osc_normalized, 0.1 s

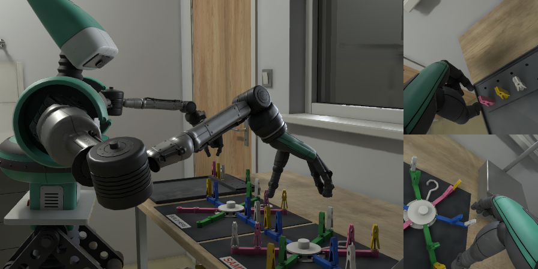R 524 -285 187, 0 0 -100, 100 0 0, 96, tips 15 -12 123, 21 106 124, 4 106 125, -13 107 122, -28 104 102. L 497 662 114, 0 0 -100, -95 -30 0, 13, tips 15 -27 124, 15 -67 125, 7 -43 74, -10 -40 66, -22 -39 60. Base. Camera 187 -1243 441, 14 98 -13, 99 -14 -2

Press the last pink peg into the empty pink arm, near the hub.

[0.000, 0.000, 0.000, 0.000, 0.000, 0.000, -1.00, 0.000, 0.000, 0.000, 0.000, 0.000, 0.000, 0.000, 0.000, 0.000, 0.000, 0.000, 0.000, 0.000, 0.000, 0.000, 0.000, 0.000, 0.000, 0.000, 0.000, 0.000, 0.73, 0.000, 0.000, 0.000, 0.000, 0.000, 0.000, 0.000, 0.000, 0.000, 0.000, 0.000, 0.000, 0.000, 0.000, 0.000, 0.000, 0.000, 0.000]
